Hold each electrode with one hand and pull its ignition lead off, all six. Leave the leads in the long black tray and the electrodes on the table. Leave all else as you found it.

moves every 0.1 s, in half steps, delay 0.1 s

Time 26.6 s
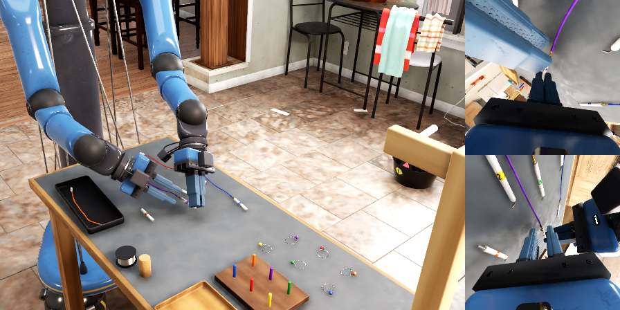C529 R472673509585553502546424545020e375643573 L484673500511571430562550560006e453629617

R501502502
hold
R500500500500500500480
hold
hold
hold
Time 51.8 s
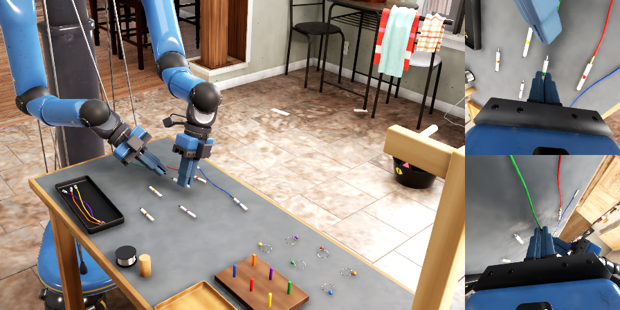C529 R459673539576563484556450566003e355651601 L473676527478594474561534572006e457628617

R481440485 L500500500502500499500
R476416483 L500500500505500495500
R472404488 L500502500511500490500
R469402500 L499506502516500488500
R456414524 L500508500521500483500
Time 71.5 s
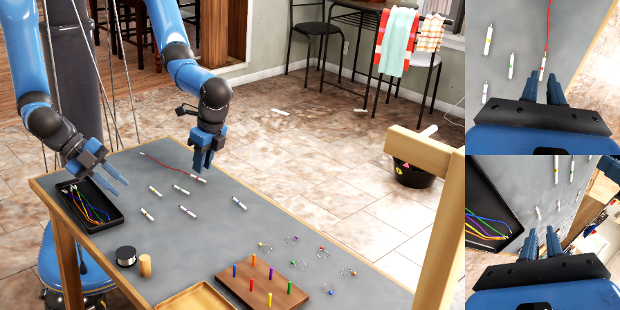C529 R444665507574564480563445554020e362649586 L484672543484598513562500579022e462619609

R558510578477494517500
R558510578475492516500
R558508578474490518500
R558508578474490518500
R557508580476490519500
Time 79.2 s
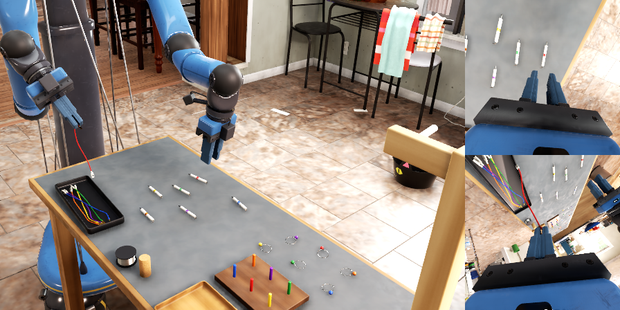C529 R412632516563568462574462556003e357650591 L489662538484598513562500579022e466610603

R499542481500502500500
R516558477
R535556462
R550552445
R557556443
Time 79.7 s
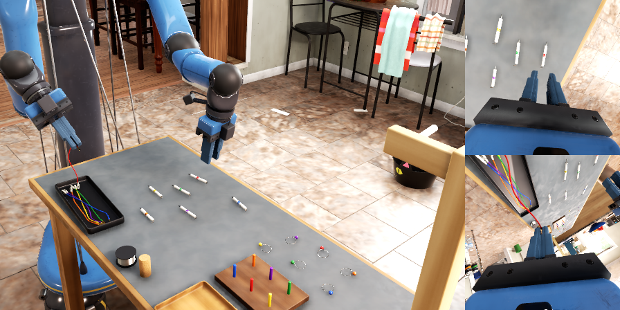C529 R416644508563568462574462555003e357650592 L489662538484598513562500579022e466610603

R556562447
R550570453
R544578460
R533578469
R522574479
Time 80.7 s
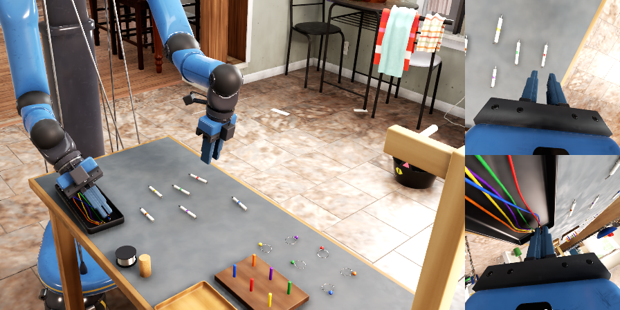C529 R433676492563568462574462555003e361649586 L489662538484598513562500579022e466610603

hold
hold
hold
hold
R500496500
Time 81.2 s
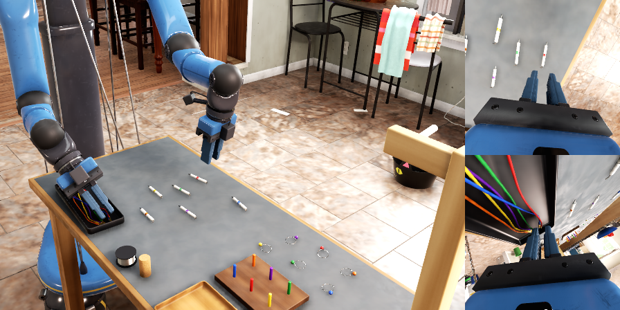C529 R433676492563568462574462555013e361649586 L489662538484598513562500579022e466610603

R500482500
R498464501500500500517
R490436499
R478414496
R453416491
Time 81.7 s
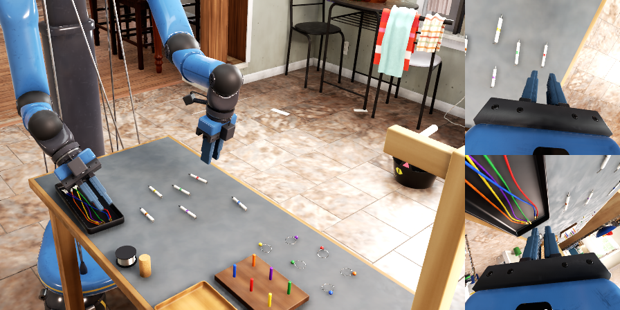C529 R431665492563568461575462555013e362648584 L489662538484598513562500579022e466610603

R429428487
R417438484
R419448485
R437462489
R458476493
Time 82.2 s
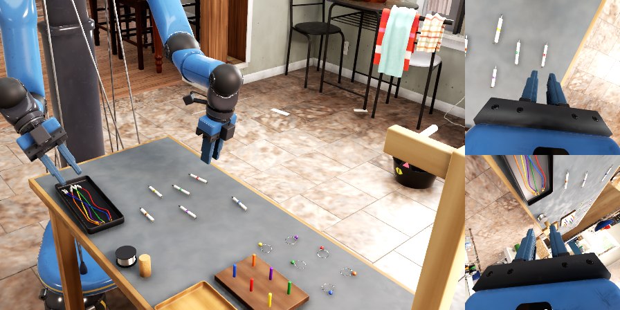C529 R411647488563568462574462555030e359647578 L489662538484598513562500579022e466610603

R480488497
hold
hold
hold
hold
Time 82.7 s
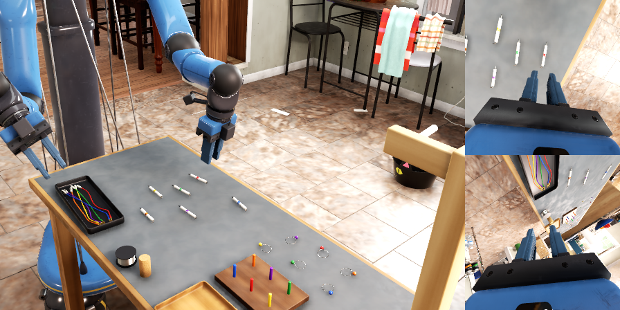C529 R408645488563568462574462555030e358647578 L489662538484598513562500579022e466610603

hold
hold
hold
hold
hold
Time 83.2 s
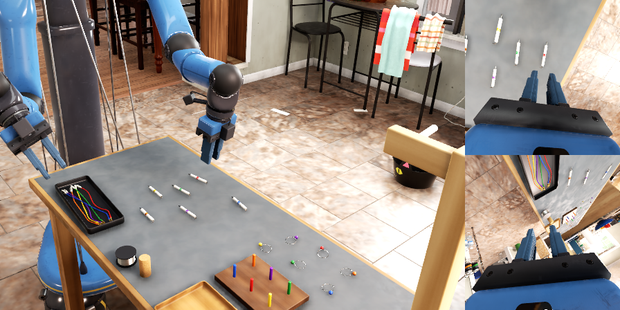C529 R408645488563568462574462555030e358647578 L489662538484598513562500579022e466610603

hold
hold
hold
hold
hold
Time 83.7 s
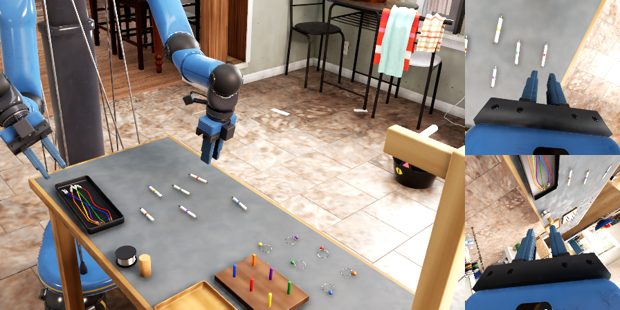C529 R408645488563568462574462555030e358647578 L489662538484598513562500579022e466610603

hold
hold
hold
hold
hold
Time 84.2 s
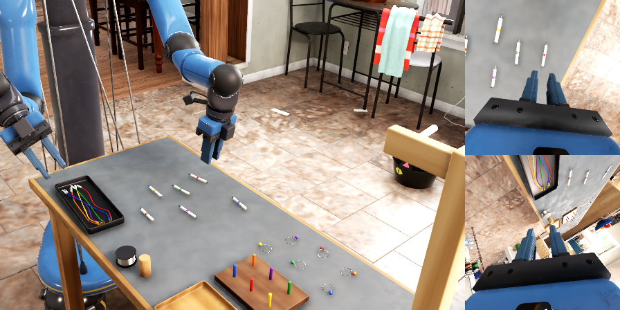C529 R408645488563568462574462555030e358647578 L489662538484598513562500579022e466610603

done
